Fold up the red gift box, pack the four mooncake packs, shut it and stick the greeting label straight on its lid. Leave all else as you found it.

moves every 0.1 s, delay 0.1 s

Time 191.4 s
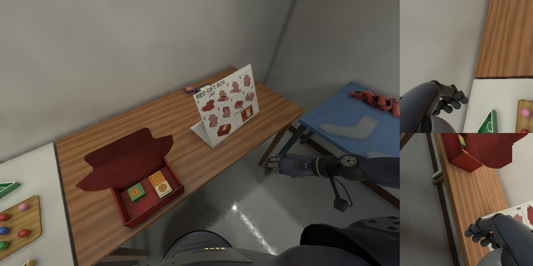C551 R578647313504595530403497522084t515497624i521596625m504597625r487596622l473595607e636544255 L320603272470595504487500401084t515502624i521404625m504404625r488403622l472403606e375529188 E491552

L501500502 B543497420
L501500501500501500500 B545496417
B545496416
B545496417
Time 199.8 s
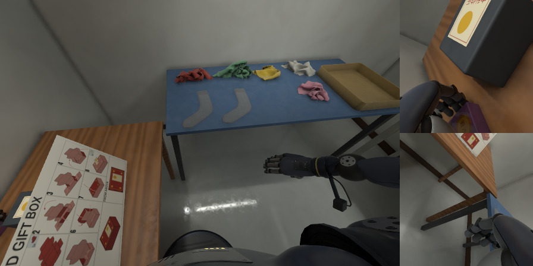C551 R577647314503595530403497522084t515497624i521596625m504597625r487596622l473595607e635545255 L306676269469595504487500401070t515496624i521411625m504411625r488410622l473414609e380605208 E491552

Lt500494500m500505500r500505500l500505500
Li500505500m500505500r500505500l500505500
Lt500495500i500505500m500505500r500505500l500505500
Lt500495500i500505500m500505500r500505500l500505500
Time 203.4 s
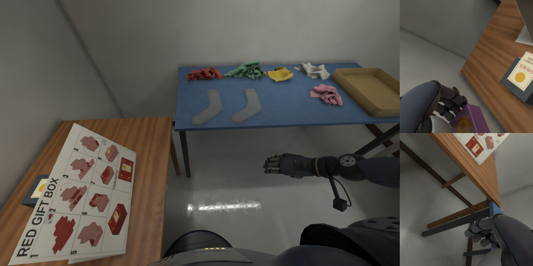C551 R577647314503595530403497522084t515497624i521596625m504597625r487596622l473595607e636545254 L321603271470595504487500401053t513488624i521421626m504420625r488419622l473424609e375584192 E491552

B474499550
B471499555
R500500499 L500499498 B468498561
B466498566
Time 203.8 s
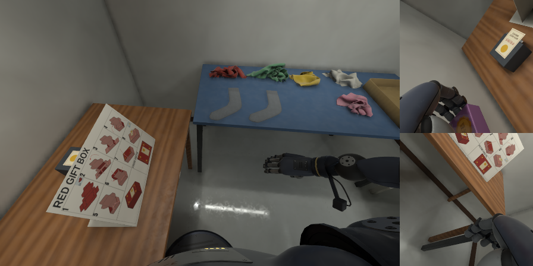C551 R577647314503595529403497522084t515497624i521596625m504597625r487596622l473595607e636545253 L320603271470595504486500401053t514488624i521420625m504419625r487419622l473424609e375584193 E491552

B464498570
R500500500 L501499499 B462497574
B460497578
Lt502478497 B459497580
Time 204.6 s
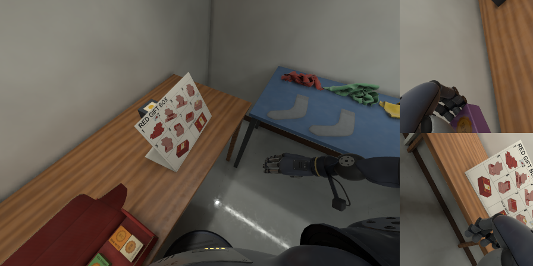C551 R577647314504595530403497522084t515497624i521596625m504597625r487596622l473595607e637545253 L320603270470595504486500401053t515488624i521420625m504420625r487419622l473424609e375584195 E491552

B457496582
L501499500 B458496581
B459497579
B460497577
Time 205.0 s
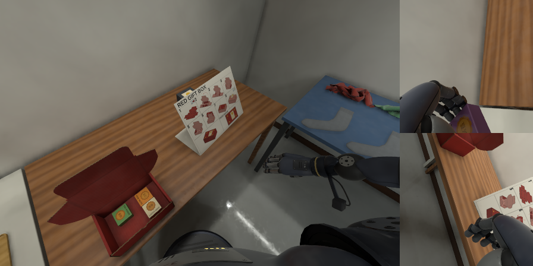C551 R577647314504595530403497522084t515497624i521596625m504597625r487596622l473595607e636545255 L320603271470595504486500401053t515488624i521420625m504420625r487419622l473424609e376584189 E491552

B461497575
B463497572
B465497567
R501500500 B468497563
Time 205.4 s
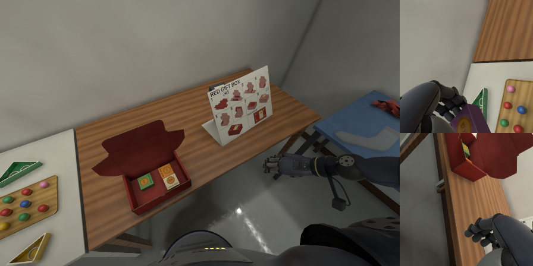C551 R577647314504595530403497522084t515497624i521596625m504597625r487596622l473595607e636545254 L320603271470595504486500401053t515488624i521420625m504420625r487419622l473424609e375584194 E491552

B470498557
L501500502 B473498550
B476498545
B479498540
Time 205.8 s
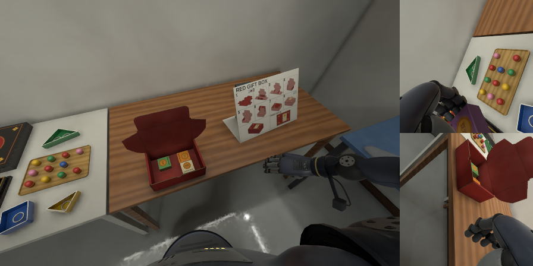C551 R577647314504595530403497522084t515497624i521596625m504597625r487596622l473595607e636545255 L320603271470595504486500401053t515488624i521420625m504420625r487419622l473424609e376584189 E491552

B483499533
L501499502 B487499526
R501501501 B490499520
B493499514
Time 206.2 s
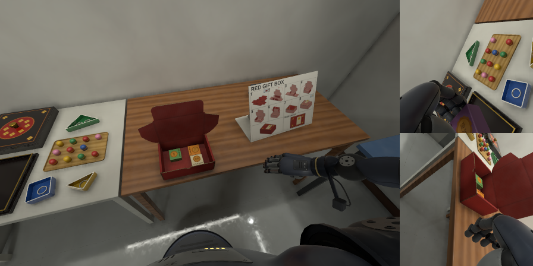C551 R577647314504595530403497522084t515497624i521596625m504597625r487596622l473595607e636545255 L321603271470595504486500401053t515488624i521420625m504420625r487419622l473424609e376584191 E491552

R501500500 L500500502 B497499507
L500500501
hold
hold
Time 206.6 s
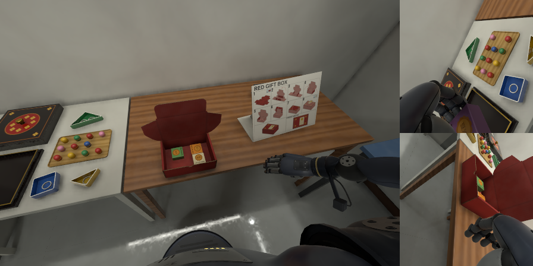C551 R577647314504595530403497522084t515497624i521596625m504597625r487596622l473595607e636545255 L320603271470595504486500401053t515488624i521420625m504420625r487419622l473424609e376584189 E491552

hold
hold
hold
hold
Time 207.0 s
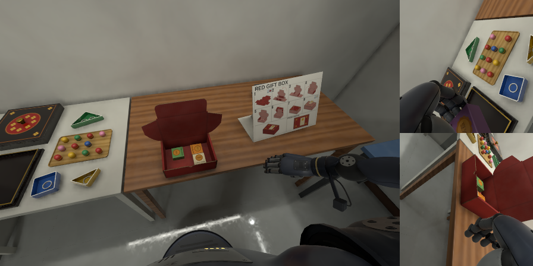C551 R577647314503595530403497522084t515497624i521596625m504597625r487596622l473595607e636545255 L320603271470595504486500401053t515488624i521420625m504420625r487419622l473424609e376584189 E491552

hold
R495499510495504504500t500502500r500498500l499501500 L520506508500505500500 B500500500
R489498519490507509500t500508501i500496501m500498500 L540512517500509500500
R487498523488509510500t500503500i500498500m500499500 L549514521500511500500t500478497e508510494
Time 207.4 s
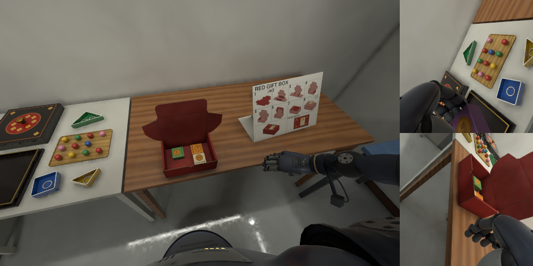C551 R576647316501597525404494526083t515498624i521596626m504597625r487596622l472596607e636546256 L326605274470595505482500402053t515488624i521420625m504420625r487419622l473424609e377584189 E491552

R488498524488509510500t500509501i500495501m500497500 L549513521500511500500e506509497
R488498523488509510500t500500499i500501500m500499500 L548513520500511500500e504506498
R487498523488509510500t500496500 L547515519500511499500e502503499
R486498523488509510500t500494499i500502499 L547515519501511499500e501502500
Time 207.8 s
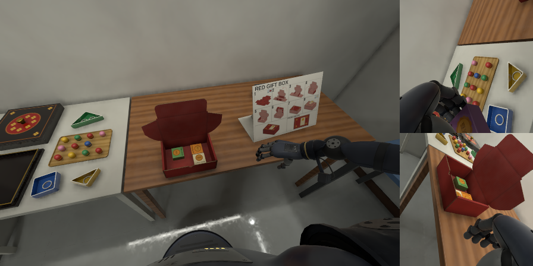C551 R570646324489599510409486539073t515505625i521592626m504594625r487595622l472596607e635556260 L344610281470595509468499405053t515488624i521420625m504420625r487419622l473424609e379587186 E491552

R487498524488509511500 L547514520501511500500e498499503
R487498523488509511500 L548513521500511500500e495498506
R487499523488509510500 L548514521500511499500e493497509
R488499523488509510500 L547514520500511499500e490493511
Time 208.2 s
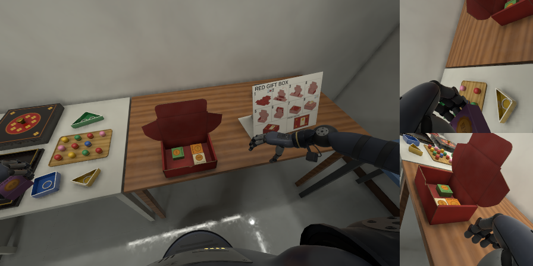C551 R563645335472596492419481555080t515499624i521594625m504594625r487595622l472596607e633570265 L368617291473595515451499413053t515488624i521420625m504420625r487419622l473424609e378587188 E491552

R487499522488509510500 L546514519500511500500e483478513
R487499522489509510500 L546514520501511500500e477463519
R488499523489509510500 L547514520501510499500e474454528
R488500523488509510500 L547514520500511499500e475454541
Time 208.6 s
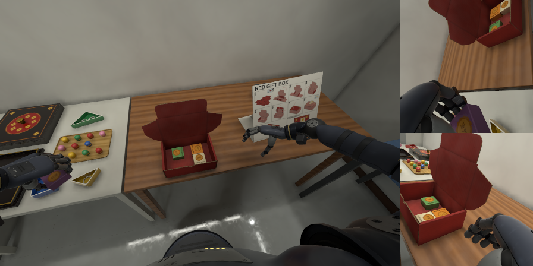C551 R557645344456588480430481569080t515499624i521594625m504594625r487595622l472596607e628581271 L388624300475595519438500422053t515488624i521420625m504420625r487419622l473424609e371577195 E491552

R487500522488509510500 L548514520500511500500e478457551
R487500522488509510500 L547514521501511500500
R488500522488509510500 L548515520500511499500e490472564
R488500521488509510500 L547514521500511499500
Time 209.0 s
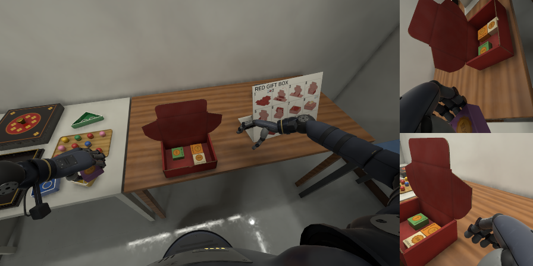C551 R551644354440575472443485581080t515499624i521594625m504594625r487595622l472596607e622589278 L409630309479595523426499433053t515488624i521420625m504420625r487419622l473424609e361559216 E491552

R488500521489509510500 L548513521501511500500
R487499522489509510500 L548513521501511500500
R487500521488509510500 L548514520500511499500
R487500521488509510500 L547514521500511499500
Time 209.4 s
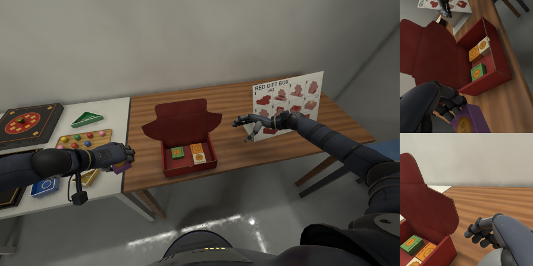C551 R545643363426559469456492590080t515499624i521594625m504594625r487595622l472596607e615594284 L429636318483595525416499446053t515488624i521420625m504420625r487419622l473424609e362551245 E491552

R488500519489508509500 L547514521501511500500
R493500512493505505500e491504506 L547513521501511500500e519532539
R498500504e495501502 L547513521501511500500e522531536
R500499500500501500500e498500499 L545514520501510499500t499478497r501503500e529517541
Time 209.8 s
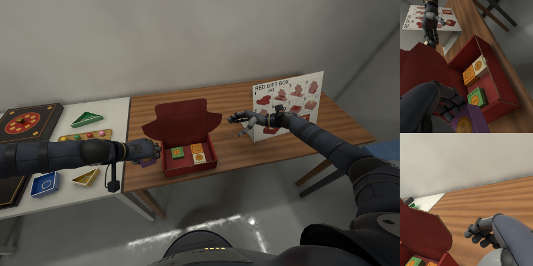C552 R541643369417547469465501594080t515499624i521594625m504594625r487595622l472596607e609598289 L450642326488595527408499461053t515488624i521420625m504420625r487419622l473424609e371557268 E491552

R500500499e500500499 L546513522501511500500e534508544
L547514521501511500500e537507541
L544514520501510500500
L527521511500506500500
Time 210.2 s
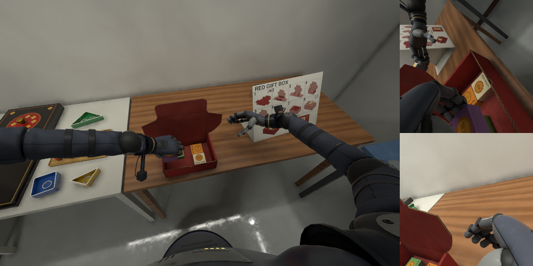C551 R541643370417547469466500594080t515499624i521594625m504594625r487595622l472596607e608598289 L471649335492595530403500476053t514488624i521420625m504419625r488419622l473424609e385563286 E491552

L509529502
L499533498501500499500
L498533498
L499534498
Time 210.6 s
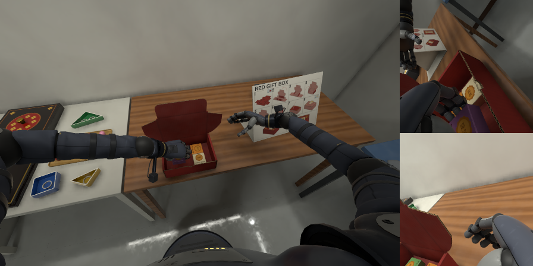C551 R541643370417547470466500594080t515499624i521594625m504594625r487595622l472596607e609598289 L476661337494595530402500479053t514488624i521420625m504419625r488419622l473424609e394571292 E491552

L500532499
L500524500
L500514500t501483498i500508499m500505499r500502500
L499506500t500494500i500503500m500502500r500501500
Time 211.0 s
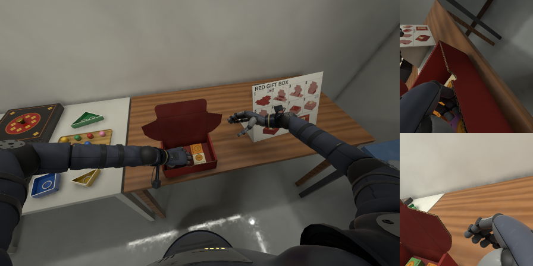C551 R541643370417547469466500594080t515499624i521594625m504594625r487595622l472596607e608598289 L475674337494595530402500479053t514488624i521420625m504419625r488419622l473424609e396581290 E491552

L499502499t500501500i500499500m500499500r500499500l500499500
Lt500502500i500498500m500498500r500498500l500497500
Lt500503500i500497500m500496500r500496500l500496500
Lt500504500i500496500m500496500r500495500l500495500
